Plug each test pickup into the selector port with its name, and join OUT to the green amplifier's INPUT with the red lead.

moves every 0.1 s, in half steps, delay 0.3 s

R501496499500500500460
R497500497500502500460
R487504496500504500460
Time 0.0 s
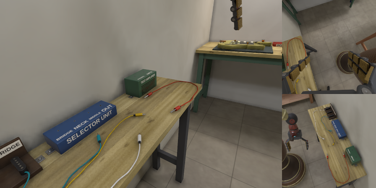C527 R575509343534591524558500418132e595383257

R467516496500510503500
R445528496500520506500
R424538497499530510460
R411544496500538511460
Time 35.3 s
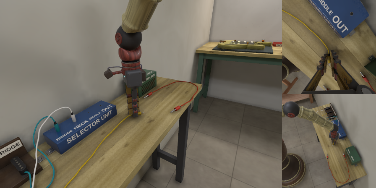C527 R487579374493600499476499597010e543437316

R453460490493520552500
R452462489494520551500
R452464489497518551500
R452468489499520552500
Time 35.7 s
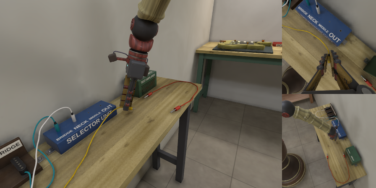C527 R480571373466594496487499599010e549432316

R452470489502520552500
R452472489504520552500
R450474490506520551500
R452478489507520552500
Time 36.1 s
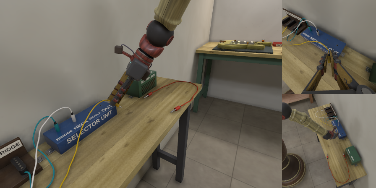C527 R469564371432573502503500600010e556435312

R452482489509520551500
R455486489511520551500
R458488492513520549500
R465496490513520547500
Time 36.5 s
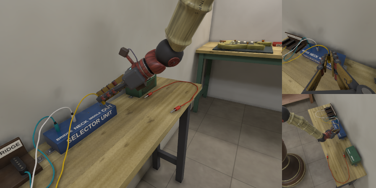C527 R460560370414550513515499599010e557443308

R472502492513518541500
R482510493510512530500
R489512494507508518500
R496510496
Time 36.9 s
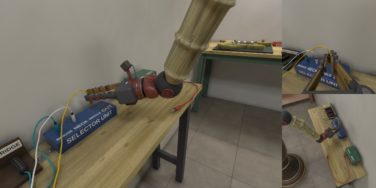C527 R450559369406514530530498595010e551463304

R500508494
R501504496
R503504497
R501502499
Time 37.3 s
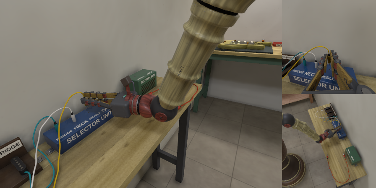C527 R448562368406503535535498594010e549470303

hold
hold
Re504518490
hold
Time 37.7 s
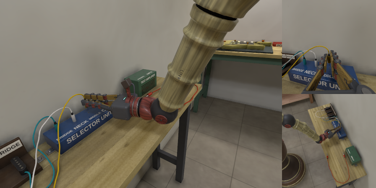C527 R448563368406503535535498594010e549472304

hold
hold
hold
R501498499
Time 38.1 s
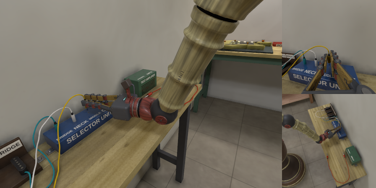C527 R448564368406503535535498594010e549472303

R501502499
R500506500500500503500
R500508500
R501512499
R503512497
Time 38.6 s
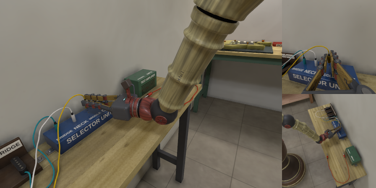C527 R448564368406503535535498594010e549473303

R504516496500500497500
R506520494499500496500
R506528492497500494500
R507536490496500493500
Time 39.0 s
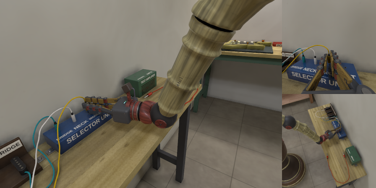C527 R448567369406501535535498594010e549476304

R508540489
R508544486496500490500
R508538486
hold
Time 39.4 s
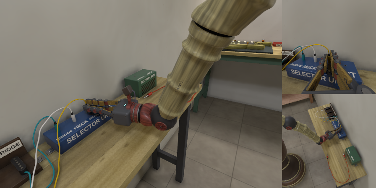C527 R448569369406502535535498594010e548478304

R510536487
hold
hold
R507526490496500493500
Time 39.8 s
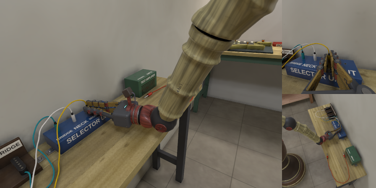C527 R448571369406502535535497594010e548480304

R506516492496500496500
R503508494497500497500
R503500497499500501500
R501496499
R500494497
hold
